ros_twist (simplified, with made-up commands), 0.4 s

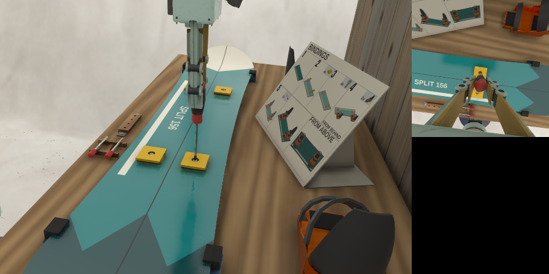R 20 -720 183, 0 -4 -100, -100 2 0, 32. Base. Camera -764 -834 483, 88 10 -46, 14 -99 7

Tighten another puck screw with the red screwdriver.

twist: {linear: {x: 0.009, y: -0.004, z: 0.000}, angular: {x: -0.01, y: 0.00, z: -1.46}}
gripper: {position: 0.024}
cmd_vel: {linear: {x: 0.000, y: 0.000}, angular: {z: 0.000}}
